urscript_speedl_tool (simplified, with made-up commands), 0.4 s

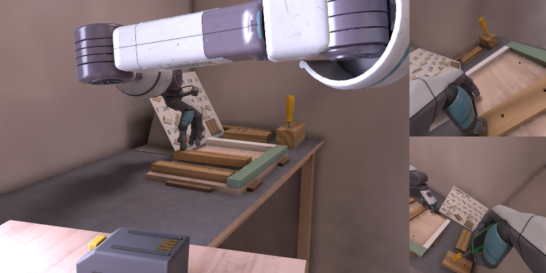R 349 -57 1676, 0 100 -1, -89 0 45, 35, tips 8 27 152, 30 78 153, 9 87 155. L -48 339 1463, -1 100 -1, -44 -1 -90, 61, tips 20 -17 153, 29 -99 155, 6 -98 154. Base. Camera 1259, 0 21 98, 100 0 0

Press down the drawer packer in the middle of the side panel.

right: speedl(in_tool([0.000, 0.000, 0.000, 0.00, 0.00, 0.00]), a=5)
right: rq_move(211)
right: set_thumb([0.000, 0.000, 0.000])
right: set_index([0.000, 0.000, 0.000])
right: set_middle([0.000, 0.000, 0.000])
left: speedl(in_tool([-0.002, -0.001, 0.037, 0.00, 0.00, 0.00]), a=5)
left: rq_move(127)
left: set_thumb([0.003, -0.002, -0.002])
left: set_index([0.000, 0.000, 0.000])
left: set_middle([0.000, 0.000, 0.000])
set_base([0.000, 0.000, 0.000])
